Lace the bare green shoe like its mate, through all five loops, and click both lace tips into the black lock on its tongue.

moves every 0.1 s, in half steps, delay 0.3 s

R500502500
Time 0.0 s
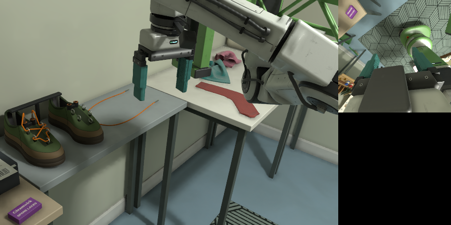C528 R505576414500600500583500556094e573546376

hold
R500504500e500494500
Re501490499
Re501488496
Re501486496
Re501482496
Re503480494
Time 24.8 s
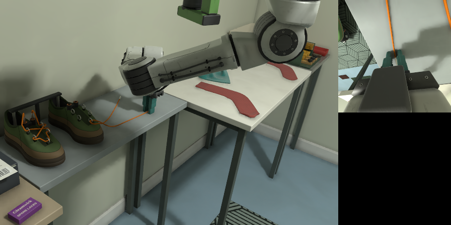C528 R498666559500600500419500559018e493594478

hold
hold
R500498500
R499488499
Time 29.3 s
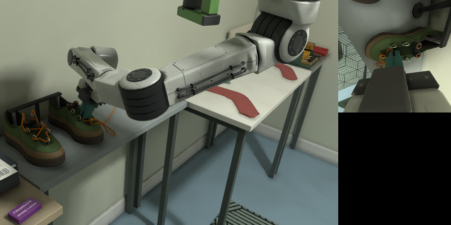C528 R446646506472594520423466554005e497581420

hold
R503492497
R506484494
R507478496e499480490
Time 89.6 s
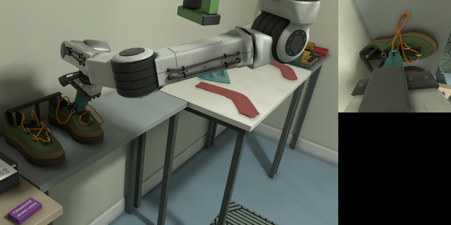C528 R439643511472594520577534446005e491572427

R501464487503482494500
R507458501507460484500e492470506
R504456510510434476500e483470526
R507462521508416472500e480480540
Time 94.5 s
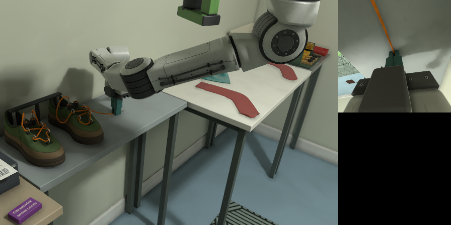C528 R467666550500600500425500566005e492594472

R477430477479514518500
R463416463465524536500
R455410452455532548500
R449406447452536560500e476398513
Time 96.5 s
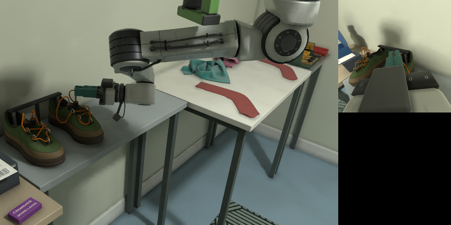C528 R435629517400500492492500600005e484571461

R500512500
R500518500
R500520500
R500522500
R500524500500500497500
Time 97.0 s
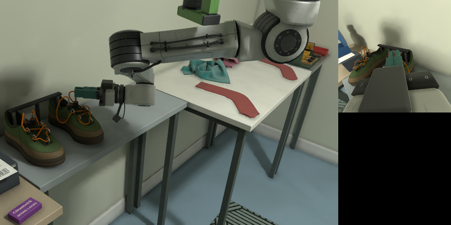C528 R435630517400500492492500600005e484572461

R500524500500500494500
R500520500
R500520500
hold
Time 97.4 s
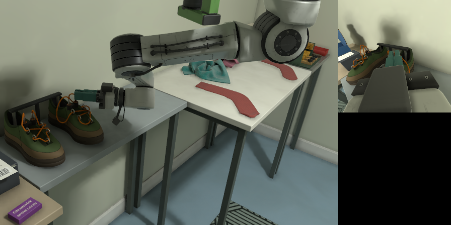C528 R435632517400499492492499600005e485575462

hold
R503512500499500496500
R503506500
R503502500500500497500
R503500500e497488503
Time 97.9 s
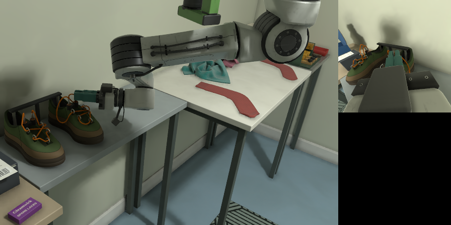C528 R435633517400499492492499600005e485575462

R503498500
hold
hold
R503500500500500500515
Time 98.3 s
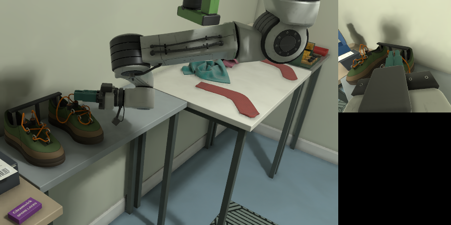C528 R435633517400500492492500600005e484575462

hold
R503502500
hold
R510500501
R518498501501500499540
R531496503501500490540
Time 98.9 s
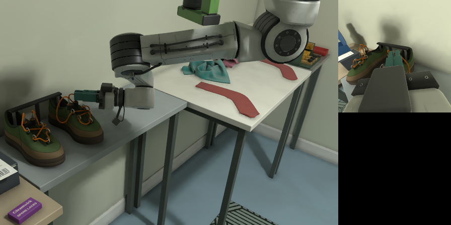C528 R435633517400500492492500600008e484574462

R541492504501500479540
R542488503503500455540e493454459
R540488503504498434540e495452434
R537486503507498419539e504468411
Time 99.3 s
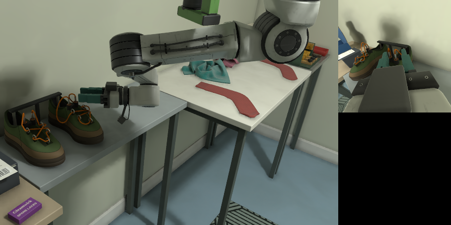C528 R440632517400505492492500600042e484574461

R538486504508500412500e512492408
R535484504509500411500
R533484504509500417500
R525486506510502436500
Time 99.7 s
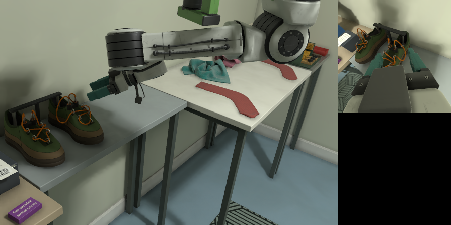C528 R448629518415552492491501600078e484567449

R516492504507502459500
R507500501501500479500
R503502500
R500502500501500499500
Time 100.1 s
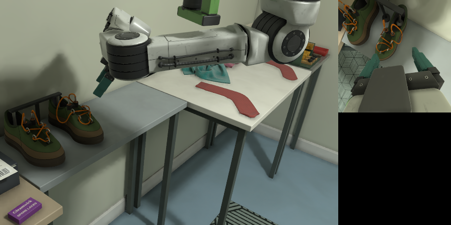C528 R455625518452588497492500600094e486567438

hold
hold
hold
hold
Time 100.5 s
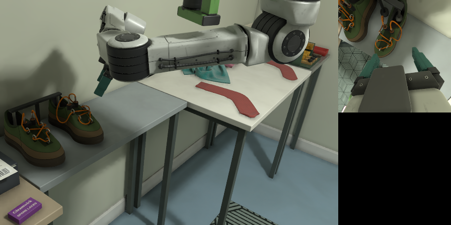C528 R455625518458591497492500600094e486567438

hold
hold
hold
hold
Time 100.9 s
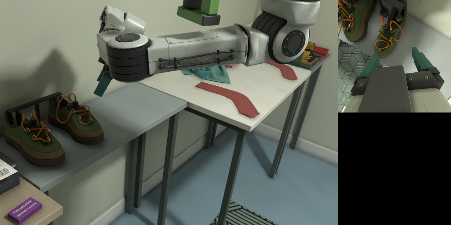C528 R455625519458591497492499600094e486568438

hold
hold
hold
hold
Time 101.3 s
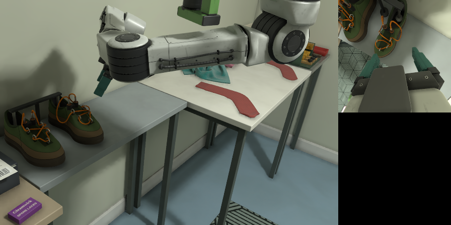C528 R455625519458591497492499600094e486568438

done
